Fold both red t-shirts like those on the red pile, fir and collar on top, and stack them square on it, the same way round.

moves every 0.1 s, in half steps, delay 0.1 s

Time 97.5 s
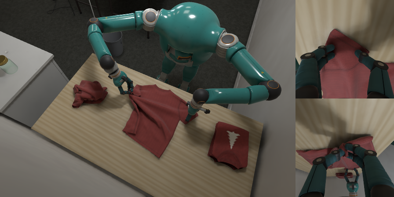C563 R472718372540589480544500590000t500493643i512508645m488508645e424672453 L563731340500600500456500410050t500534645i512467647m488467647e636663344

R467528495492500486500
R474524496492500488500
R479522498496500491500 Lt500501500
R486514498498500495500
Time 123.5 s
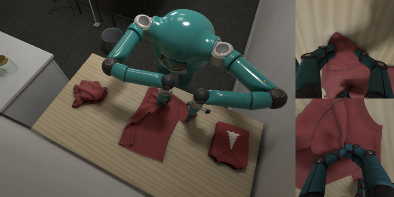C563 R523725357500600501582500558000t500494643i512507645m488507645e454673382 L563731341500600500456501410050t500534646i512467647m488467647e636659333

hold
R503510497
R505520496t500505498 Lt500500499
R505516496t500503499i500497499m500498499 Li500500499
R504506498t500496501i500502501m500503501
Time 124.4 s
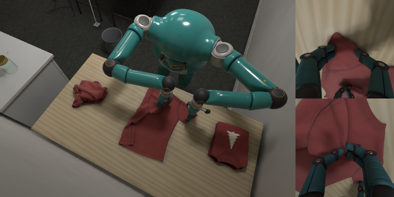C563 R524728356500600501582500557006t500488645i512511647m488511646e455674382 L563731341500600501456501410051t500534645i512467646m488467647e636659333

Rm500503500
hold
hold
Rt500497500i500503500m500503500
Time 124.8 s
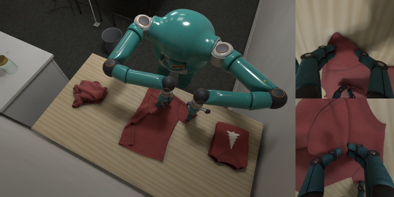C563 R524728356500600501582500557018t500482645i512517647m488516647e455674382 L563731341500600500456500410051t500534646i512467647m488467646e636659333

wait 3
Rt500497500i500503500m500503500
Rm500503500
hold
R502498499
R501496497t500497500i500503500m500503500
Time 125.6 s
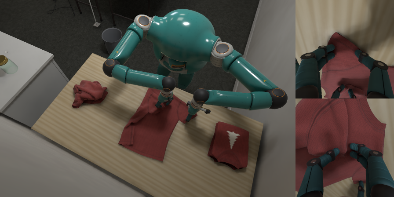C563 R524728356500600501582500557025t500478645i512520647m488520647e455674382 L563731341500600500456500410051t500534646i512467647m488467646e636659333

R499486498500496500500m500503500
R497472499500494500500t500496500i500504500m500504500
R495454498500494500500t500496500i500504500m500504500 Lt500500499
R492444497500494500500t500496500i500504500m500504500
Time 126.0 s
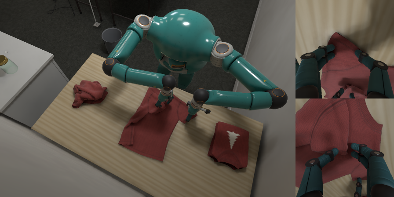C563 R524724356500600500580500560032t500475645i512524647m488524647e455672381 L563731341500600500456500410051t500534646i512467647m488467646e636659333

R492448497500492500500t500496500i500504500m500504500 Li500499500
R489456496500492500500t500497500i500504500m500504500
R483464497500492500500
R477470497500492500500t500498500i500503500m500503500 Lt500500501
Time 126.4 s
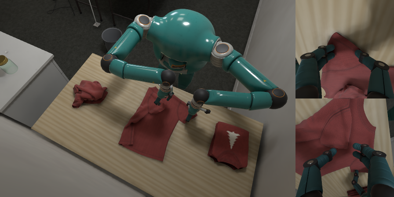C563 R522713355500600500576500564041t500470645i512529647m488529647e454666382 L563731341500600500456501410051t500534645i512467646m488467646e636659332

R468474497500492500500t500498500
R461474500500492500500t500497500i500502500m500502500
R452474501500492500500
R446476502500492500500t500498500i500502500m500502500e461476530
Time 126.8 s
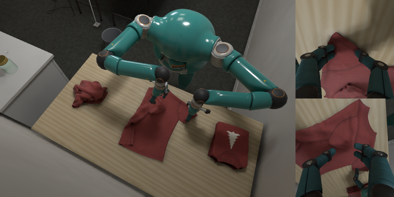C563 R514707355500600500572500569046t500468645i512531647m488531647e449664385 L563731341500600500456501410051t500534646i512467646m488467646e636659333

R437478502500492500500i500502500m500502500e455474537
R431478502500492500500t500498500i500503500m500503500e454484540 Li500500501m500500501
R425480503500492500500t500498500e454484545
R418482504500492500500t500497500i500503500m500503500e454474553
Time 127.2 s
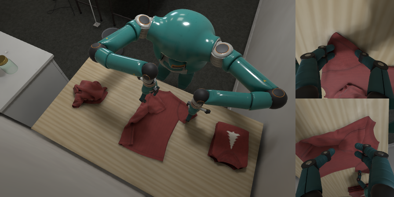C563 R500702355500600500568500573050t500466645i512533647m488533647e440660393 L563731341500600500456500410050t500534646i512467647m488467647e636659333

R412482504500492500500i500502500m500502500e452478559
R407486507501494502500t500497500i500502500m500502500e453490561
R398488506501494502500t500498500e455498562 Li500499500
R395490505500492500500t500498500i500502500m500502500e460500562 Lm500499500
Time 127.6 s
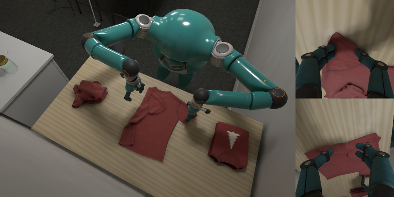C563 R480698356500600500564500577055t500463645i512535647m488535647e429656405 L563731341500600501456501410050t500534646i512467647m488467647e636659333

R393494506500492500500i500502500m500502500
R400496507500492500500t500498500i500502500m500502500
R425498505t500499500 Lm500499500
R452498501501498502500 Lt500500499
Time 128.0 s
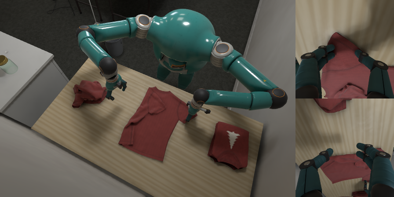C563 R457697358501600500559500581059t500461645i512537647m488537647e421656419 L563731341500600500456501410051t500534646i512467647m488467647e636659333

R478500501501498502500
R494500501
Li500499500
Lt500500501
Lt500498501i500502500m500502500
Lt500496500i500503500m500503500
